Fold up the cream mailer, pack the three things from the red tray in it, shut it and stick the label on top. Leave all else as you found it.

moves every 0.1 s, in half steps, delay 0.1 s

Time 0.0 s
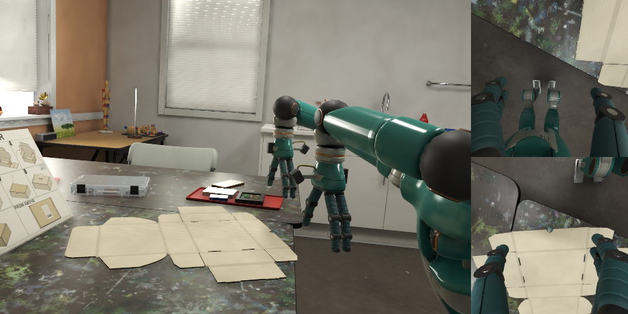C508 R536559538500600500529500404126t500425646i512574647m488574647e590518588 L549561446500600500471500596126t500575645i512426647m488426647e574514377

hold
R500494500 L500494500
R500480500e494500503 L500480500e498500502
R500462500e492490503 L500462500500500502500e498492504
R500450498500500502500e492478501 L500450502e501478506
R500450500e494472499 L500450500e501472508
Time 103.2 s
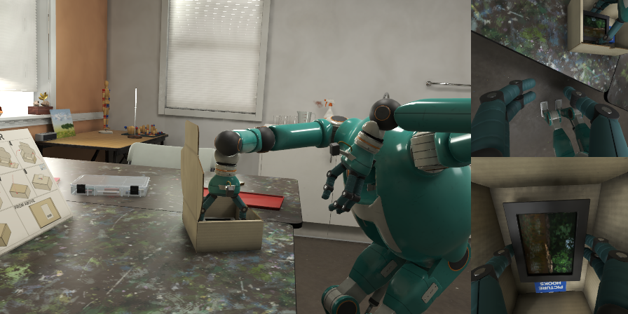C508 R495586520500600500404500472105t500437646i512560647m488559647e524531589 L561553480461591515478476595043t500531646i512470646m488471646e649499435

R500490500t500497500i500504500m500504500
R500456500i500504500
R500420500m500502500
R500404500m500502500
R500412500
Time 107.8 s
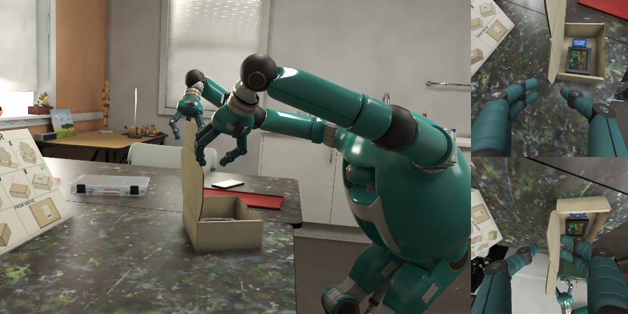C508 R461530571498580440598515516033t500474646i512525647m488525646e519514643 L490530469465580548591516539034t500526645i512475647m488475646e580507452

hold
R500500500500502500500
hold
R502508496t500506500i500495500m500495500 L499506506t500496500i500506499m500505500
R501528484 L490526519
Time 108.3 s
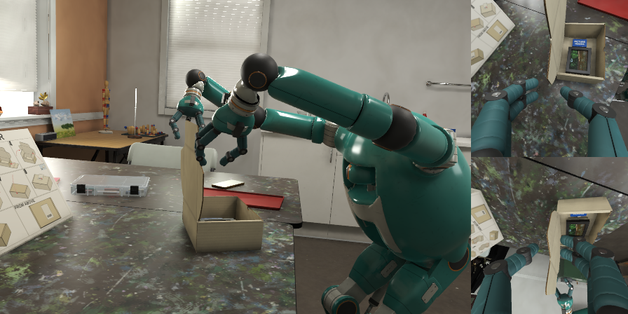C508 R461530571497580441597516516033t500474646i512525647m488524646e519515644 L490530469465580548591516539033t500526645i512475647m488475646e580507452

R502544474t500506500i500494500 L482544528
R501550472t500506500i500494500m500495500 L481552532t500496500i500505500m500505500
R501550472t500505500i500495500m500495500 L483550532500498500500t500496500m500505500
R501550472t500506500i500494500m500495500 L483550532i500504500e494516503
R502542476t500500499i500494500m500495500e500516496 L484542527t500496500i500505500m500505500
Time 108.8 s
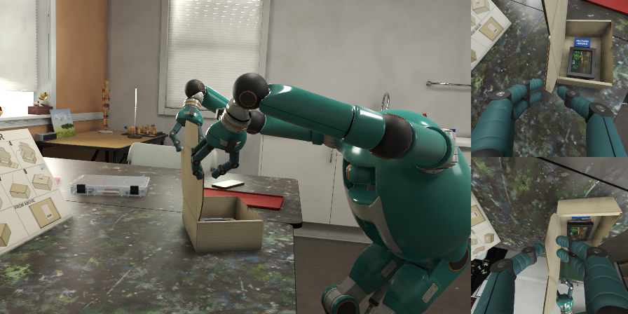C508 R461542565497580441598515516016t500484646i512517647m488517647e518522642 L486542477465581548590516540019t500519645i512482646m488482646e579512453

R501524488t500498500i500494500m500495500 L491522517t500496500m500505500
Ri500494500m500495500 Li500504500m500505500
Ri500494500m500495500 L500502500t500496500i500505500m500505500
Ri500494500m500495500 Lt500496500m500505500
Ri500495500m500495500 Li500505500m500505500
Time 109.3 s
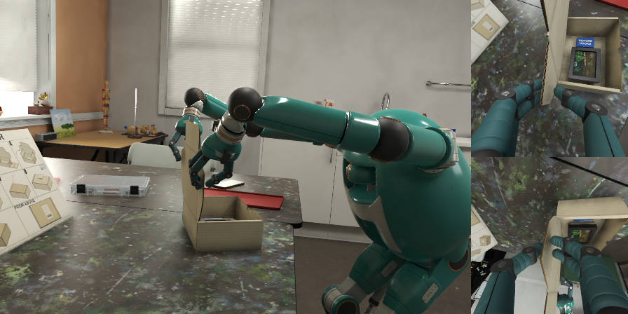C508 R462546562497581441598515516009t500483646i512508647m488510647e518522642 L484546480465580548590516540008t500514645i512489646m488489647e578513453

R504498500500508498500m500495500 L504500502500490498500t500496501i500505500m500505500
R516498501502528496500t500504499i500497498m500499499 L513498507501470494500t500496501i500505500m500505500
R526500500503548494500t500509497i500494497m500496498 L523498514501454492500t500496500i500504500m500500499
R530498499503554494500t500515494i500490495m500492495 L526498518501446492500t500498498i500502499m500503498
R530498497501554492500t500514494i500490495m500490495 L522500520503446492500t500493496i500505498m500509496
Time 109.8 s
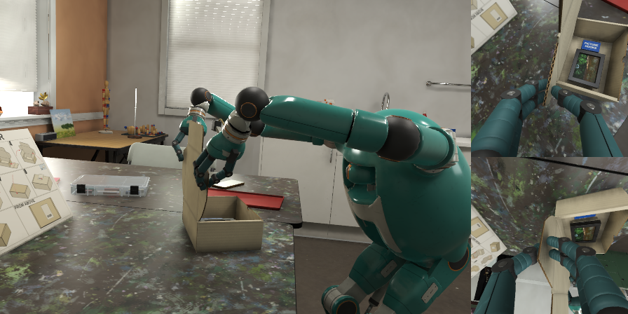C508 R465546562485582445599512492001t500486645i512502645m488506646e520522649 L487546481458582538578512561001t500510646i512494647m488490648e586510447

R527498492501554488500i500492496m500489495 L518498522505446490500t500488494i500508496m500516494
R527498488501556486500i500493497e500482498 L516498527507446485500t500487494i500509496m500517493
R527496484501556484500i500494497m500490496e497480488 L513496529507446485500m500518492
R526496482501554484500e492480473 L509496531509446487500
R522496478501552484500e491486469 L507498534511446487500i500509495
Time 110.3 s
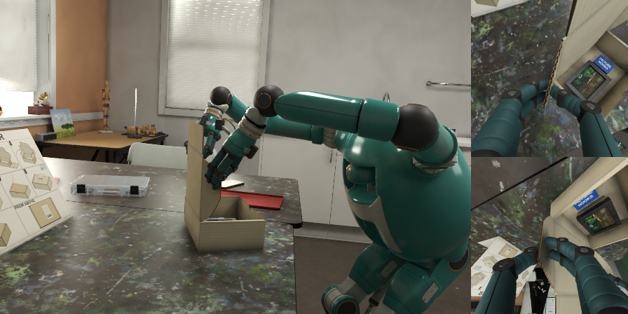C508 R471546561470586459583502444000t500487645i512500645m488504645e520517648 L491546486453586518540503592000t500508645i512495646m488492647e587504447

R520498476499552484500e491486465 L503498532511446487500m500515493
R518500474496554482500 L501498530511446487500
R518500474494554482500 L501500530513446487500
R516502474493554485500i500492496m500493497 L501502530515448489500
R524508480489548489500 L507508530516452497500
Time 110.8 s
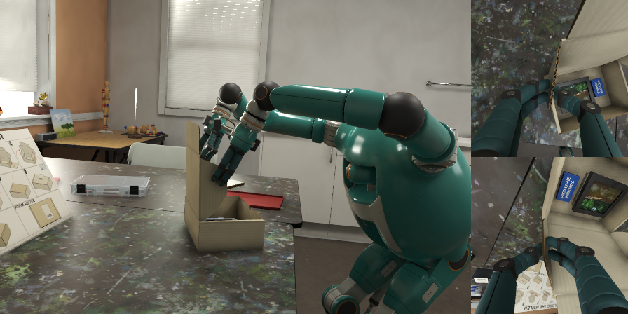C508 R476546556466590472546490412000t500487644i512501645m488504645e518515639 L493546493457590505491491599000t500508645i512494646m488492647e582500453

R539522490482534502500 L527520528513466513500
R554538503477518514500 L546536524510482525500
R559552513480506522500 L556550521505494530500
R556560515484498526500i500490495 L554560517499502530500i500508498
R546566516490492525500 L545566514494508527500
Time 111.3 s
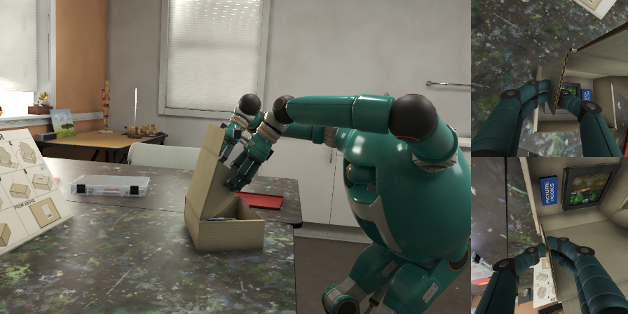C508 R488553556451580467528479406000t500488644i512502646m488504645e521522650 L502553499440580501473479594000t500509645i512495645m488493647e591503445

R535566513494490525500 L535566509492510523500
R525562510496490522500 L525562506490508521500
R517548507498492518500e510526519 L516548503491506515500
R506526503t500510496i500488493m500492496 L506528501497504506500
hold
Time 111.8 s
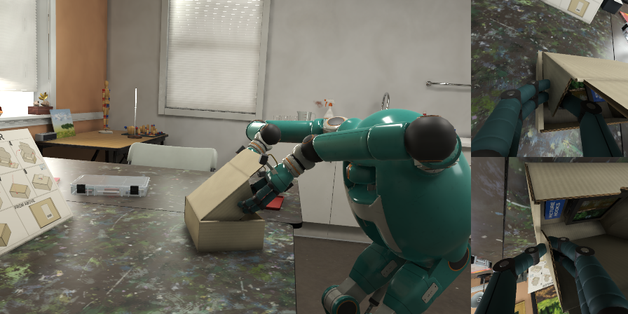C508 R495566559438567459539481410000t500488644i512502646m488504645e524529657 L510566501426567500483481597000t500509645i512494646m488493646e595512441

hold
R500502500t500509497i500490495m500493497
Rt500504499i500496498m500497499
R500500502t500499500i500501500m500501500 L498504500
Rt500498500i500502500m500502500
R500498502t500497500i500503500m500503500
R504498502t500496500i500504500m500504500
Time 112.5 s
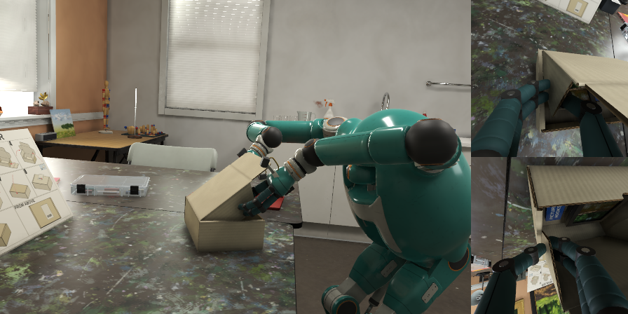C508 R495567559438567459539481410002t500486644i512504646m488506646e524529657 L510567501426567501484481597000t500509645i512494646m488493646e595512441

R525496506498500502500t500489501i500516500m500514501
R545496512496498502500t500481501i500519500m500521501
R558492517496496496500t500474501i500525500m500523501
R558488521495496492500t500472501i500526501m500526501
R538490523497496490500t500477500i500528500m500526500
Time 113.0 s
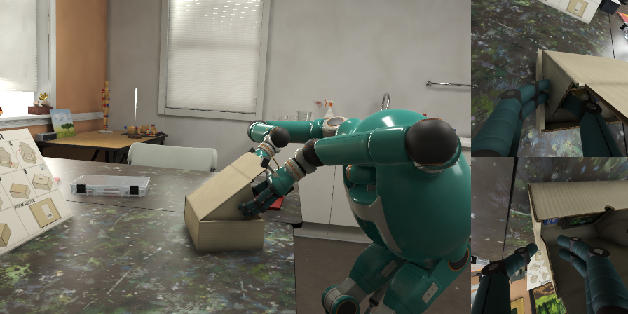C508 R505565561439567457540479411047t500463646i512527647m488528647e526528661 L510567501426567501484481597000t500509645i512494646m488493646e595512441

R510494527501496486500t500488500
R481496554508496479500t500497499
R459490580514496473500
R452468571522490480500
R456446542529478491500
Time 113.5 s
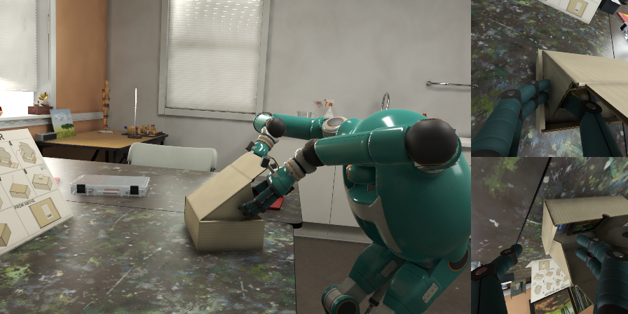C508 R503562576453578459540478411085t500448645i512550647m488550647e535516674 L510567501426567501484481597000t500509645i512494646m488493646e595512441

R463432517536468499500
R468426507541462504500 Lt500486493i500507498
R472426502541460506500
R472428500541460506500e471466446
R475432492539460507500
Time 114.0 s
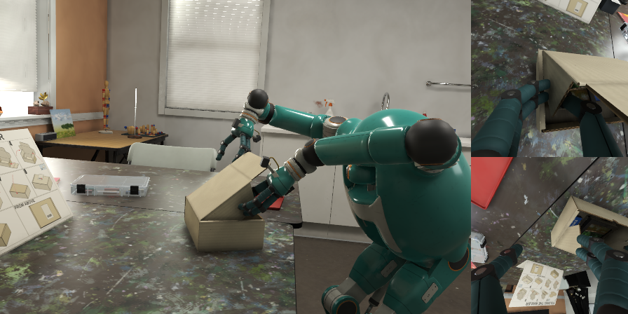C508 R495544580464590474567506426085t500448645i512550647m488550647e529508665 L510567501426567501484481597000t500509645i512494646m488493646e595512441

R478440482537458505500
R483454467532454501500
R488462455530452499500
R497476442526452498500
R502488432522450494500
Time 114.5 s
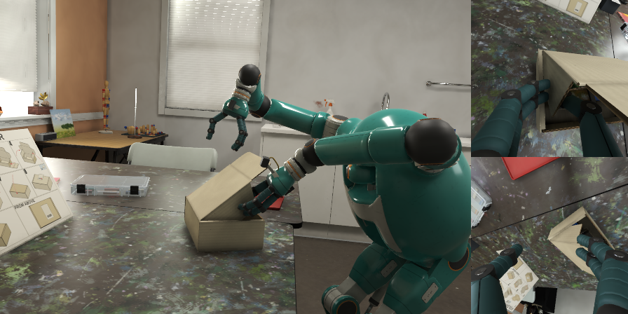C508 R491530572470595488590524465085t500448645i512550647m488550647e522502645 L510567501426567501484481597000t500509645i512494646m488493646e595512441

R505496423519448492500
R507500417519448490500e492478408
R510504415519450490500e500472406
R514506414517454490500e503482403
R523516420512466495500e505496417
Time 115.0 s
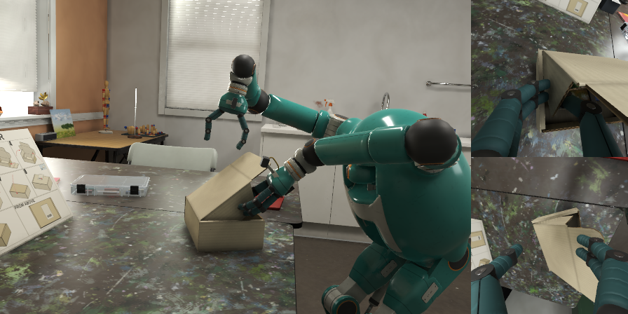C508 R494530551484599495598517514085t500448645i512550647m488550647e520498619 L510567501426567501484481597000t500509645i512494646m488493646e595512441

R530522431504482498500e504502437
R530524449
R523516466500498500500
R512510481
R503504494 L498502498500500500500
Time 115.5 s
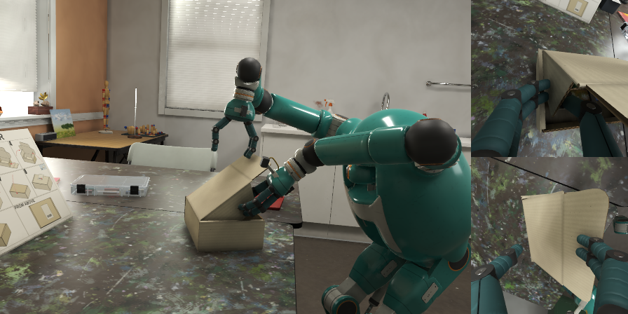C508 R500535536487599497595514527085t500448645i512550647m488550647e520499608 L510567501426567501484481597000t500509645i512494646m488493646e595512441

hold
hold
hold
hold
Rt500493500i500508500m500508500 L498502500t500493497i500504499m500507497
R500502500t500483500i500516500m500516500 L500502500t500499500i500501500m500501500
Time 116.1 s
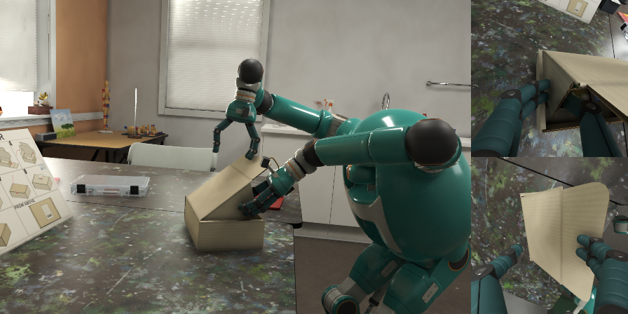C508 R501535536487599496595514527085t500448645i512551647m488551647e520499608 L510567501425567500484481597000t500509645i512494646m488493646e595512441

Rt500487501i500515500m500515500 L500500500t500501500i500498500m500498500
Rt500491500m500511499 L500500500t500502500i500497500m500497500
R500502500t500495500i500506499m500507499 Lt500504499i500496499m500497499
Ri500504499m500506499 L504496502t500508499i500491500m500492499e502492498
Rt500499500 L523496508500502502500t500516500i500483501m500484500e512490495
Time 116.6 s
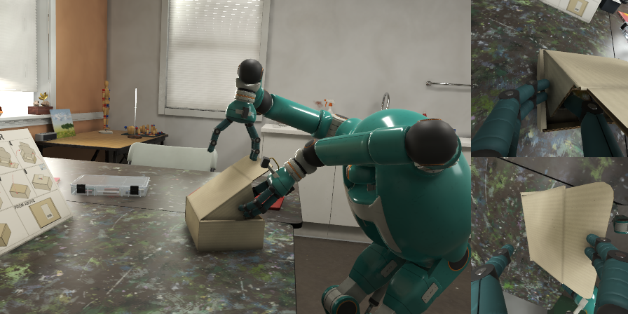C508 R500535536487599496595514527117t500432646i512567647m488566647e520499608 L510567501426567501484481597005t500513645i512491646m488489647e596512441

Ri500501500m500504499 L545496514502506504500t500522500i500478501m500478500
R502502500i500499500 L560492515504506500500t500526501i500475501m500475501
R500500500 L562486515506506495500t500527500i500471500m500472500
R500502500 L545488504507506491500t500524500i500470500m500471500
Rm500501499 L525494484507504489500t500519499i500478499m500479499
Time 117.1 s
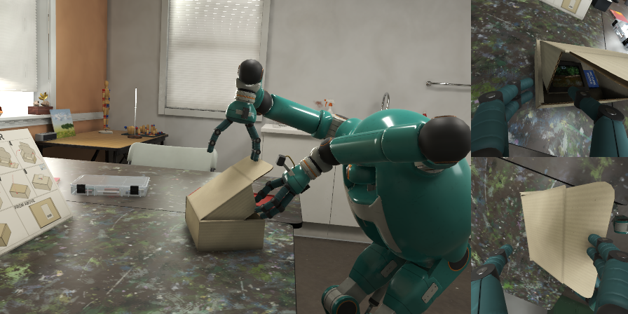C508 R501536536487599496595514527119t500432646i512567646m488569647e520499608 L523565504426567506488478597072t500546646i512457648m488457647e604509437

L511496443506502479500
R500502500 L502496409507500471500
R500502500 L478494412508502475500t500502500
R502506502m500499500 L450496434505506484500e494490505
R514520505 L409498446501510488500e451494514
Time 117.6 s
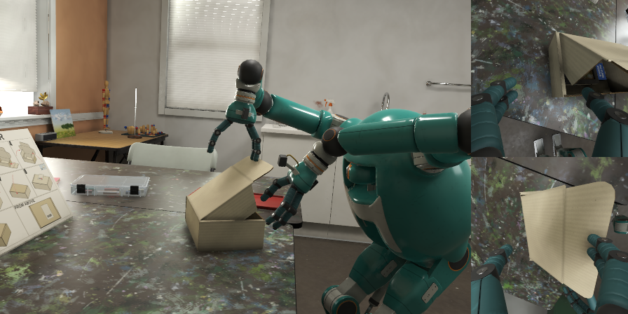C508 R501536536487599496595514527119t500432646i512567646m488568646e520499609 L523564487441579513486474596103t500561645i512441647m488441646e614504435

R527536508 L379500449499514490500
R531544507 L368502458497514492500
R531546507m500502500 L371504471497514492500
R531554507 L383508516499510492500
R527562508 L397514565499506492500
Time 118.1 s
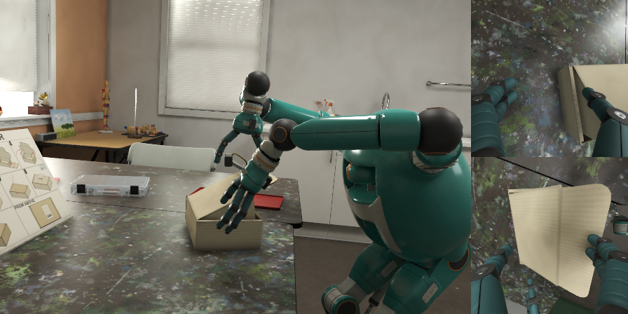C508 R508546538486599496595514527118t500432646i512567646m488566647e518505613 L491564477450585520495475597104t500561645i512441646m488441646e588509446

R521568506e493530515 L413516600497502494500e397508585
R514568505m500502500e495528510 L426516615499500494500
R510566503m500502500 L434516618
R506564501 L440518610500500496500
R504560502500498498500 L460514570
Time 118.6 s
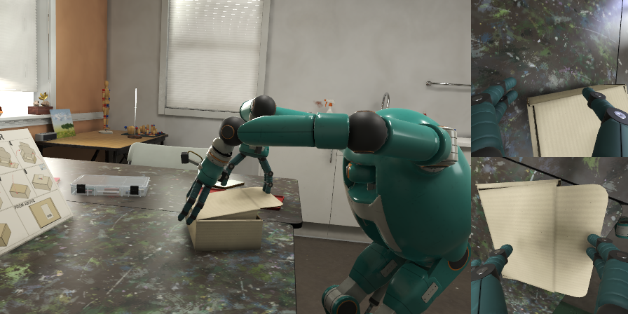C508 R512563539486599497595514527119t500432646i512567646m488568647e517514615 L470568505456587521496475597104t500561645i512441646m488441646e564512471

R500552500 L484502527
R500532500
Rm500499500 L502500498
R500504500498500502500
hold
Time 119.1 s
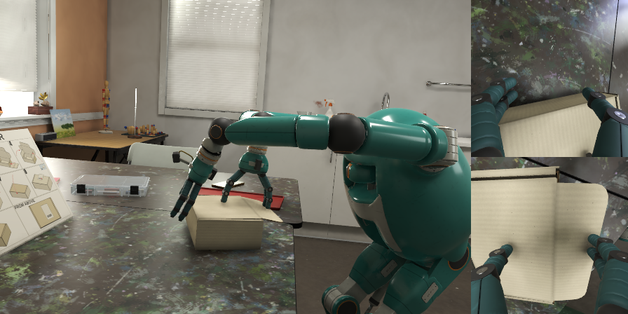C508 R512572539487599497595513528119t500432646i512567646m488569646e517518615 L467569511457588521496475597104t500561645i512441646m488441646e562513474

Ri500499501m500498500
hold
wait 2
Rm500498501 L498500498
hold
hold
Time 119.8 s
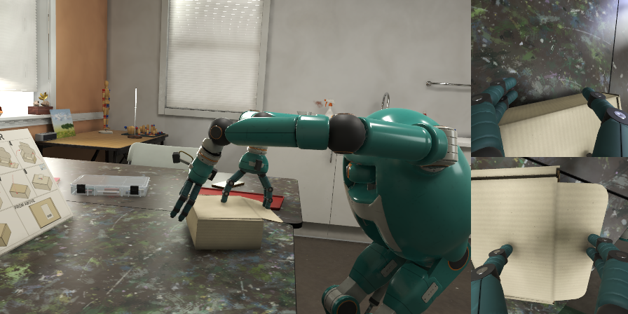C508 R512572539487599496595513528119t500432646i512568647m488567646e516518615 L467569511456588521496475597104t500561645i512441646m488441646e562513474

hold
R506510499494504521500t500493500i500505501m500505501 L499526512502502496500
R514518499490508541500i500506501m500506501 L500550524501506492500
R516524497486506547500i500507500m500507500 L502554528501506490500
R510526495488504543500 L502542526501504488500
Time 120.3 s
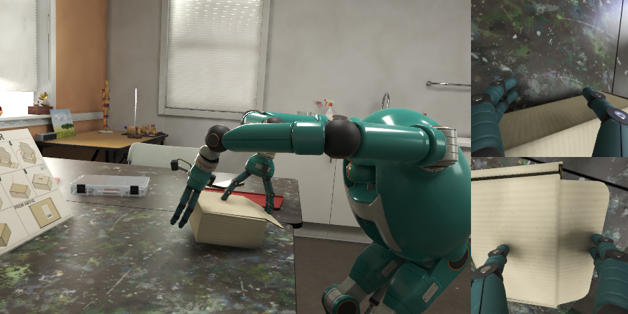C508 R514574539466594492591535523126t500425646i512575647m488575647e516518616 L467577515461589523497474597104t500561645i512441646m488441646e560518478

R502528496489502535500e499508492 L510532523502502480500
R494524499493502529500 L516520521504502476500
R490502499496502518500t500501500i500497501m500498501 L511506513503500484500
R488472497497500508500m500497501
R484456495498500502500i500494502m500495502
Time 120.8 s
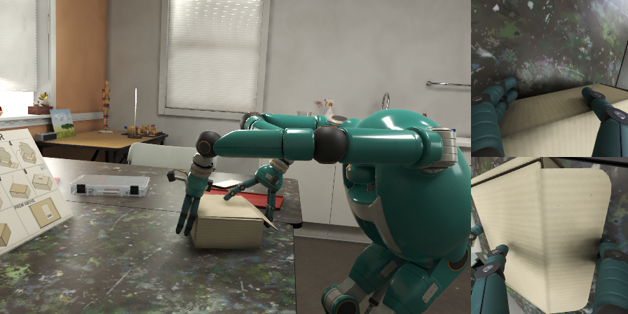C508 R513577538448584488582554520126t500425646i512580644m488580645e516519614 L469581519475594525494473596103t500561646i512441646m488440646e557521487

R477450494500500498500i500492503m500492503
R471448493501502494500i500490504m500491503 Lm500499500
R467448493501502494500i500490504m500490503
R465452491501502494500i500491503
R461456491500500496500i500492503m500493502 L502500502
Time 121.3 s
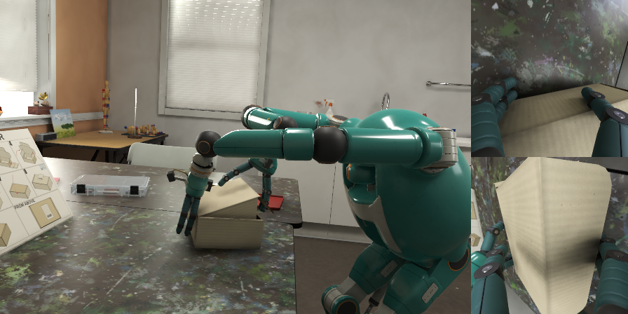C508 R508565537453588489585548520126t500425645i512575646m488574646e517512615 L470582519475594525494473596103t500560646i512441646m488440646e557521487

R457470490500500498500i500493503
R457486490m500496502
R459496490499502506500i500495502 Lt500502499
R463498491497500508500m500498501
R473500492497500508500m500499501 Lt500502500
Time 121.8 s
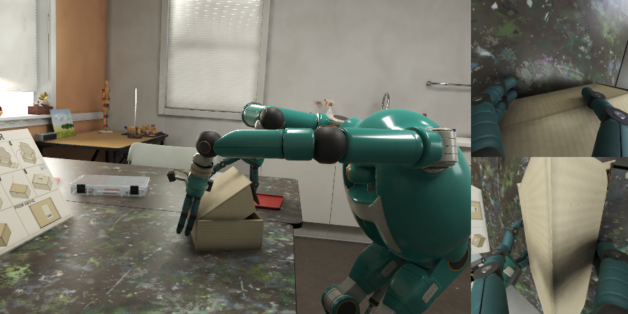C508 R498562534452587489585549520126t500425645i512572648m488571647e517511615 L470582519475594525494473596103t500561645i512441646m488440646e557521487

R480500496i500497501
Rm500500501
R494498499i500499500m500500501 Lm500500501
Rm500500499
Rm500499500
R500496500t500505500i500501500m500500499 Lm500501500
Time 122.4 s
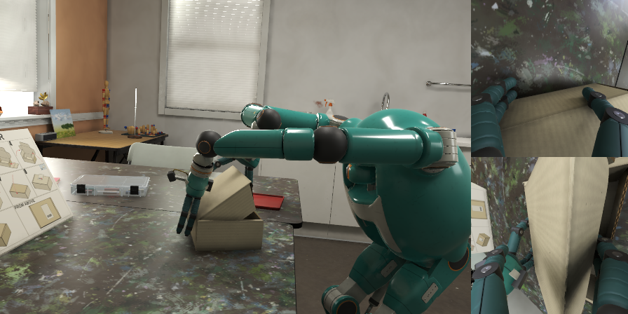C508 R496562534451586488584551520126t500425645i512572647m488573647e517512615 L470581519475594525494473596105t500562646i512441646m488439647e557521487

R518494504500500500500t500512500
R537490509502500496500t500512500
R549482512501500494500t500510500i500499500 Lm500501500
R553476513501500492500t500507500i500499500
R553468513503502488500t500506500e502474502
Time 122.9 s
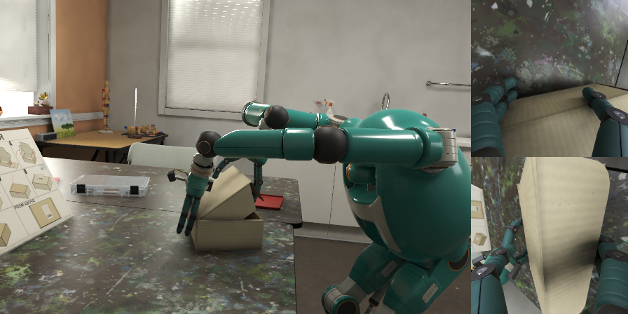C508 R505558536454588489586547520116t500440646i512574646m488574646e517510616 L470582519475594525494473596104t500562646i512441646m488440647e557521487

R551464513506502481500t500505500 Lt500500499
R541462510507500471500
R527464506509500463500t500503500 Lm500500499
R512478503506500473500
R504492500t500502500
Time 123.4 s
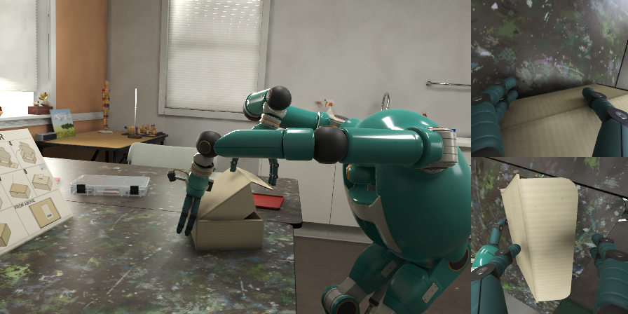C508 R515550538476597494594525522111t500446646i512573647m488573646e518505615 L470582519475594525495473596103t500561645i512441646m488441646e557521486

Lt500500501
Rt500502500 Lm500499500
hold
Rt500492500i500498501m500497501
Rt500497501i500493502m500493502
Rt500499500i500492500m500492500 Lt500499500
Rt500505499i500490499m500489499
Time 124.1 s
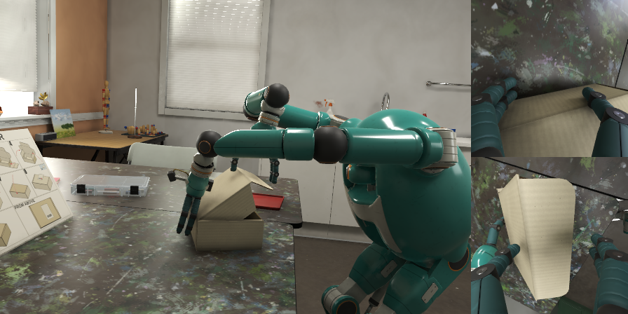C508 R515550538476597494594524522109t500443646i512569648m488569648e518505615 L470581519475594525495473596104t500562646i512441646m488440646e557521486

Ri500491499m500491499
Ri500490499m500490499
Rt500501500i500489500m500489500
Rt500502500i500489500m500490500
Rt500503500i500495500m500495500
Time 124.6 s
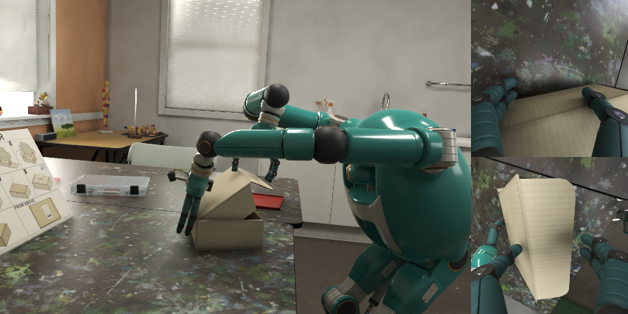C508 R515550538476597494594524522088t500448645i512553647m488553647e518505615 L470581519475594525495473596103t500561646i512441646m488440646e557521486

Rt500499500i500496500m500496500
Rt500500501m500498500
Rt500502500
R496500500501500494500t500504500i500496500m500496500
R482498498508502475500t500500499i500499500m500499500
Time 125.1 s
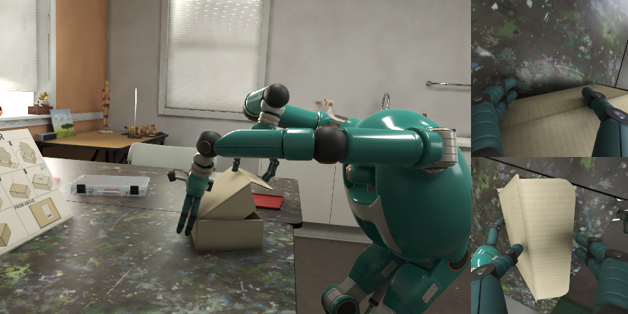C508 R515550538478597494595523522080t500450646i512548647m488548647e518505615 L470581519475594525495473596103t500561646i512441646m488440646e557521486

R472498497511502461500t500501500
R476506496507500467500i500501500m500501500
R482516498503500486500t500501500m500501500
R488524497500500504500i500501500
R488530497497500514500
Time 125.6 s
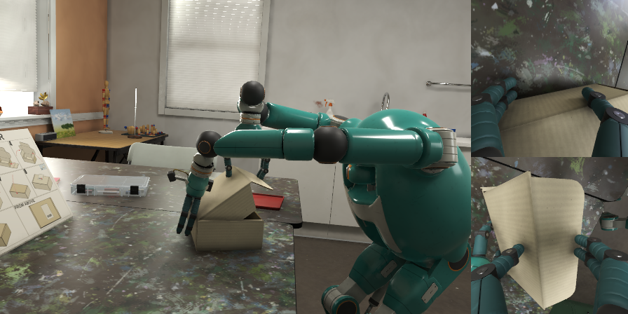C508 R510552538498600499597502523079t500451645i512547647m488547647e518509611 L470581519475594525495473596103t500561646i512441646m488440646e557521486

R484532497495500516500
R480532496495500514500
R480532496499500510500 Lt500500499
R478530496
R477530494500500502500i500498500e500508498
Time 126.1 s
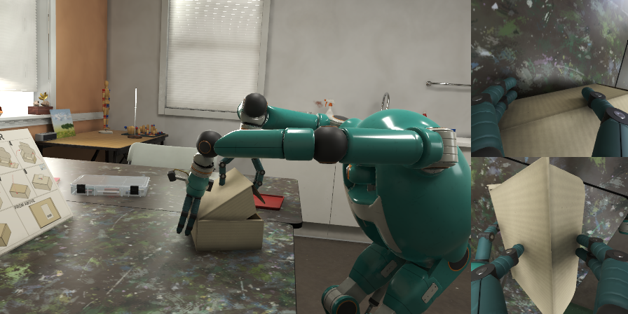C508 R505560537487599497597513522082t500450645i512550647m488550646e517512612 L470581519475594525495473596103t500561645i512441646m488440646e557521486

R482532496498500502500i500497500 Lt500501500m500500501
R496532498497500506500i500499500m500499500
R506532501497500508500t500504500i500496500m500496500
R508526503t500507500i500494500m500494500 Lm500501500
R506518501
